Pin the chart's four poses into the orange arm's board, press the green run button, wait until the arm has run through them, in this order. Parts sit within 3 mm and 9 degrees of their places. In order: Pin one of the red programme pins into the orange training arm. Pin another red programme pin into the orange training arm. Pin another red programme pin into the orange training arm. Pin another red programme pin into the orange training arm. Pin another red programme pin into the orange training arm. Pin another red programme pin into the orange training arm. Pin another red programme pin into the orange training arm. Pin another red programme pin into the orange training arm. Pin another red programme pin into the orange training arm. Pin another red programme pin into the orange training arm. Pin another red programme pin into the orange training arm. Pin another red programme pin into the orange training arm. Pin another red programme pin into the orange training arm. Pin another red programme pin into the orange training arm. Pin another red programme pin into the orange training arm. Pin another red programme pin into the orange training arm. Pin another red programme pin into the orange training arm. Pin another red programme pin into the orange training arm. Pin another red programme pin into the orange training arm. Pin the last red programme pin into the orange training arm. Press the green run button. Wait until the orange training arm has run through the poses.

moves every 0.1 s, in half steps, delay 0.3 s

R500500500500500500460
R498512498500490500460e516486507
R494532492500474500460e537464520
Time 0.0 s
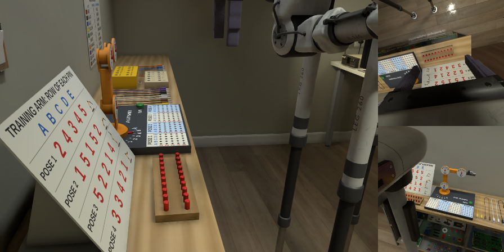C522 R520519408501600499513499401110e594503378

R491550488500464500460e546450529
R489562487500462500460e533470520
R487566487500462502460e516498507
R485568485500462502460e508510500
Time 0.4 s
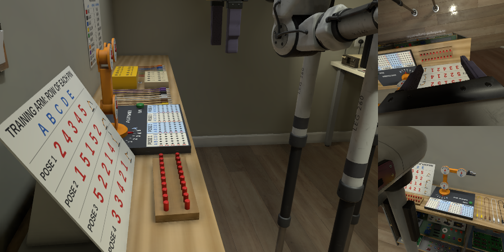C522 R519523407501600500525499403083e598499380

R487568485500462500460e504512498
R487568487500462500464e500512496
R487570487500462502500e498514496
R487568487500462502500
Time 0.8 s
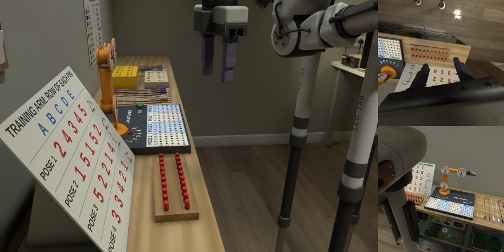C522 R516538404501600500551499414052e602496382

R487568487500462500500
R485568487500462500500
R485568487500462500500
R487568487500462502500
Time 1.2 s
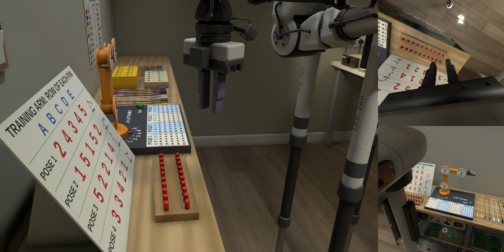C522 R513553401501600500573500432023e602499381

R487568487500462502500
R487568485500462500500
R487568485498462500500
R487568487498462500500
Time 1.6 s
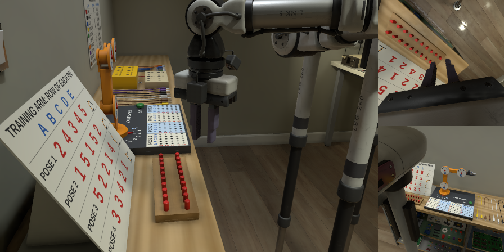C522 R510567398500600500590500456023e599503379

R487568487500462500500
R487568487500462500500
R487560489500462502500
R491544490500462502500
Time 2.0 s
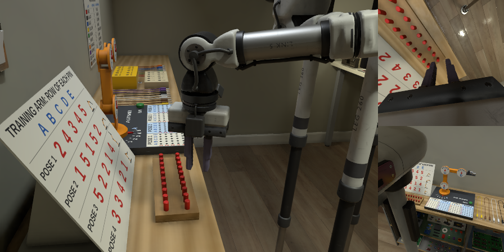C522 R507582394501600500598499483023e596509377

R496526494500472500500
hold
hold
R500500500
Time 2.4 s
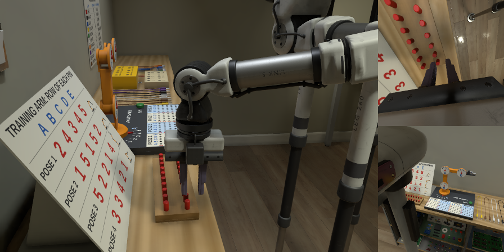C522 R505593392500600500599500511023e593515376

hold
R494504496
R486508493
R486516493
R492522496
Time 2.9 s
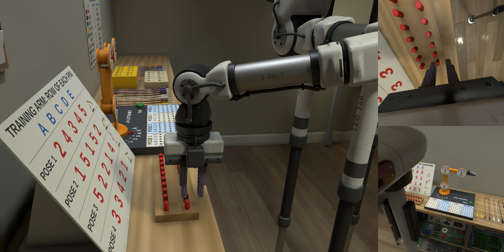C522 R505594392500600500599500513023e592516375

R498522500
R500516500
R500510500
hold
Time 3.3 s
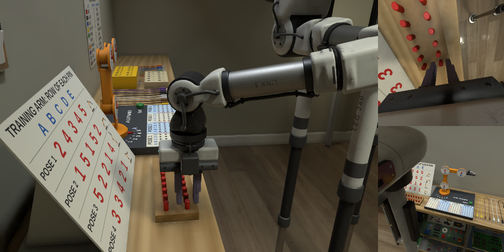C522 R502598391500600500599500513023e590518375

hold
R500500500500498500477
hold
R500500500500500500500
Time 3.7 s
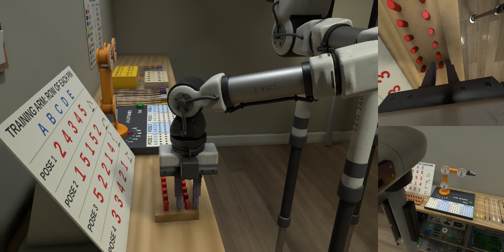C522 R502600391500600500599500513023e589519375

hold
hold
hold
hold
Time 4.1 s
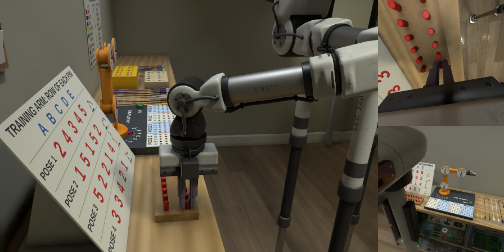C522 R502600391500600500599500513010e589519375

hold
R500476500
R500450502
R497432516
R492434537
R486458567
R481486589
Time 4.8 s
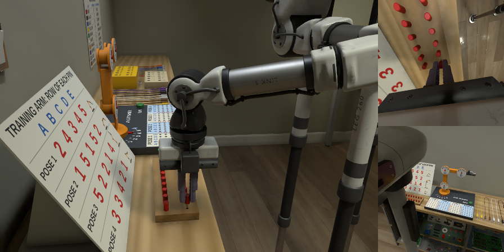C522 R502595391500600500599500513010e590516375

R480500601
R480500603
R480500603
R480500601
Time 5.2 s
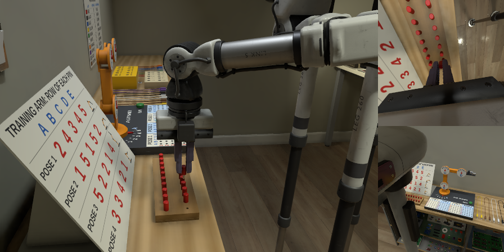C522 R500586404500600500599500513010e584511374

R480500603
R480500603e404510510
R480500601e401514516
R480500601
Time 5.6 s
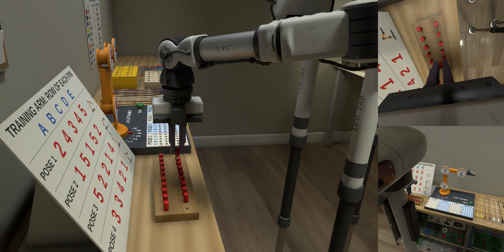C522 R495586425500600499599500513010e568510374

R480500603502500500500
R482500599
R485506581
R489516559
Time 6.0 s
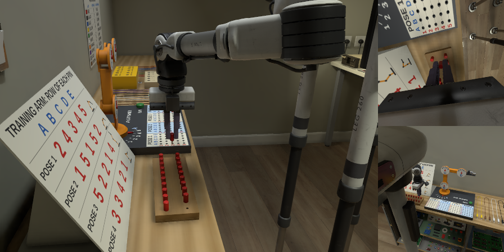C522 R491586447500600499599500513010e546512377

R494530532
R497536512
R498526504
hold
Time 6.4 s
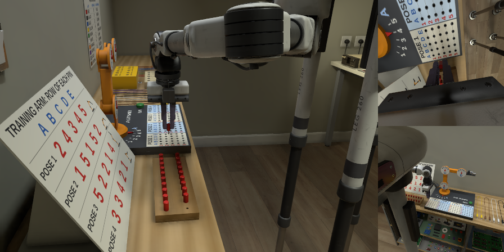C522 R488587465500600500599500513010e528514384

hold
hold
R498502492
R495506488
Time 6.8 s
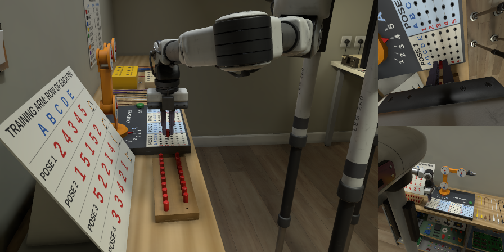C522 R487593467500600500599500513010e525517385

R495504490
hold
hold
hold
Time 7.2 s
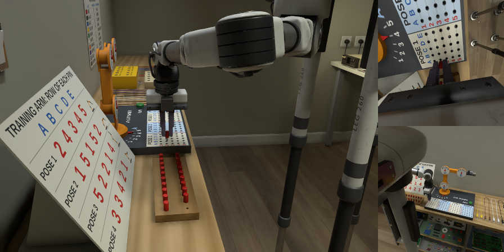C522 R487593465500600500599500513010e526517385

R500502502
hold
R500504502
R500506500
R500510500
R500514500
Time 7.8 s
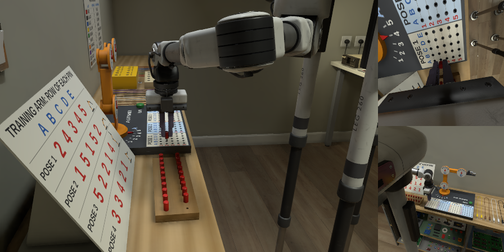C522 R486593465500600500599500513010e526517385

R500520500
R500522500
R500514500
hold
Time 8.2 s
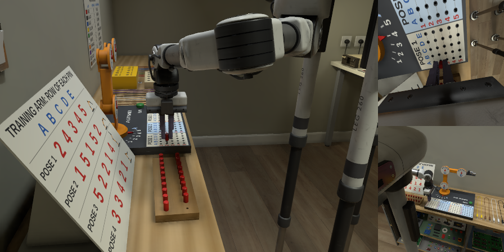C522 R486595465500600500599500513010e526518385

hold
R500502500500500500514
hold
hold
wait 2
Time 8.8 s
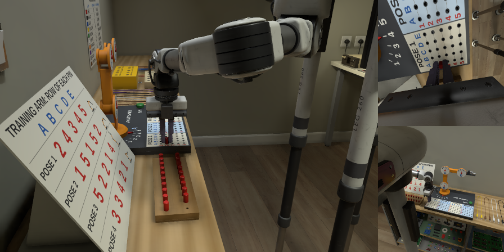C522 R486598465500600500599500513010e525520385

hold
R500488500
R500468500
R501460486
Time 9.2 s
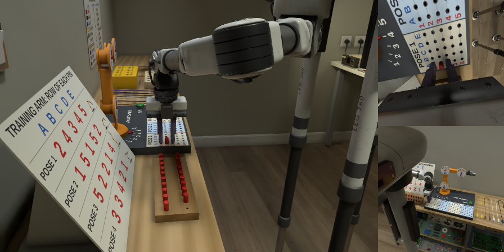C522 R486598465500600500599500513024e525520385

R502470464
R502484438
R505494418e580494463
R506498405e592498463
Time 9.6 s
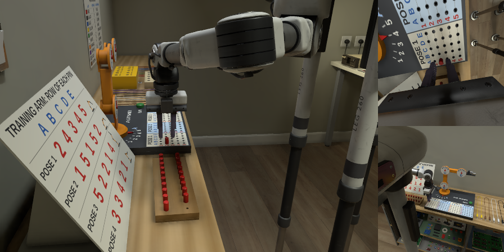C522 R486593464500600500599500513024e527517384

R506500403
R506502403
R506502401
R506500401
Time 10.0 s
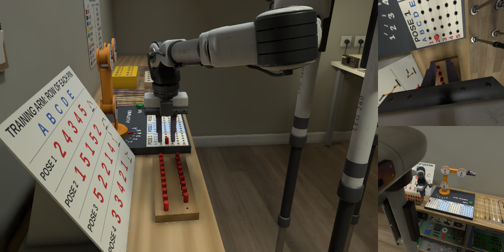C522 R488591448500600500599500513024e543515378

R506500401
R506500403498500500500
R506502403
R506502401e550502499
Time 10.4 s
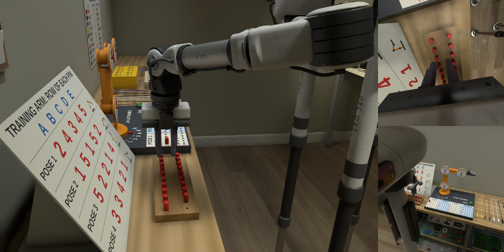C522 R489591427500600501599500513024e560513374

R506500401e546506499
R507502409
R506506424
R505514446
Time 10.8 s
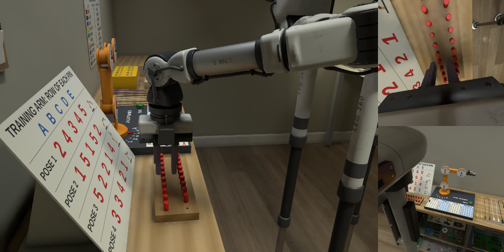C522 R490591406500600500599500513024e573512373

R502520474
R500520492
hold
hold
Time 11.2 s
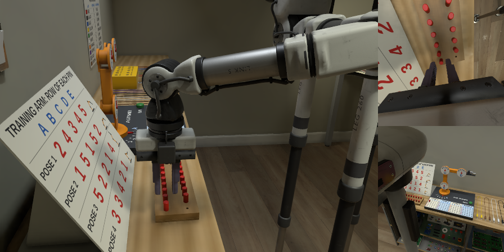C522 R492592390500600501599500513024e579514373

hold
R500512500
R500524500
R500524502
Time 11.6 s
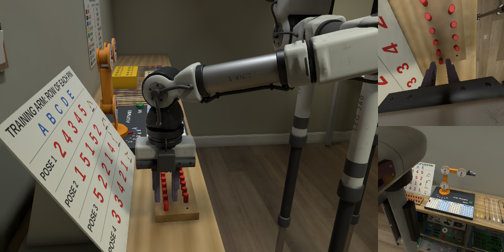C522 R492595389500600500599500513024e579515373

R500516502
R500508500
hold
hold
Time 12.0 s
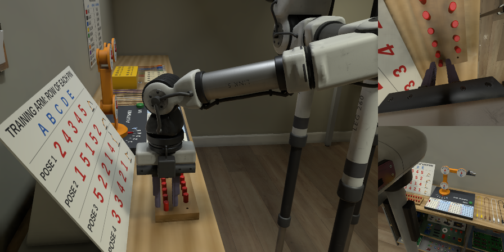C522 R492599389500600500599500513024e578517373

R500500502500500500476
hold
R500500500
hold
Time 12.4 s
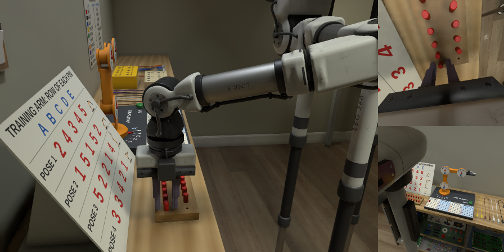C522 R492600389500600500599500513024e578517373

hold
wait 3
R500476500
R500450502
R501438516
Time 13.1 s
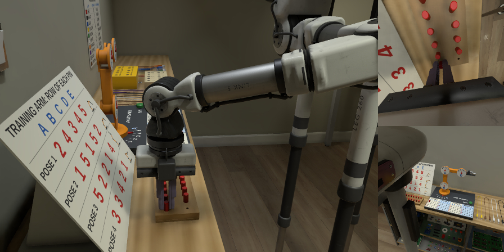C522 R492600389500600500599500513010e578517373

R500442538
R502464570
R502486596
R502500610
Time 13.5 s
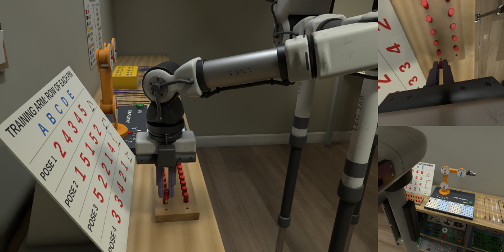C522 R492591391500600500599500513010e579512374

R503500612e454504499
R505500612
R505500612502500500500
R504500610
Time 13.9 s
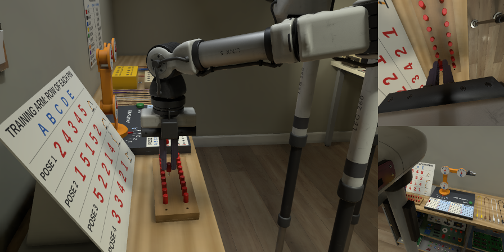C522 R492587409500600499599500513010e574509374

R504500610
R505498612
R505498612
R504500610
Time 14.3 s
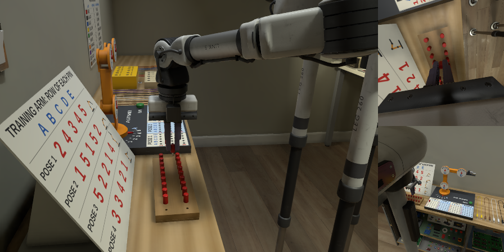C522 R493587433500600500599500513010e560509374

R504502606
R503508586
R504516562
R502528534502500500500
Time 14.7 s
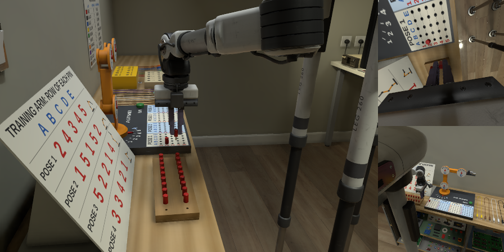C522 R494587456500600499599500513010e539510380

R501536514
R500526502
R500510500
hold
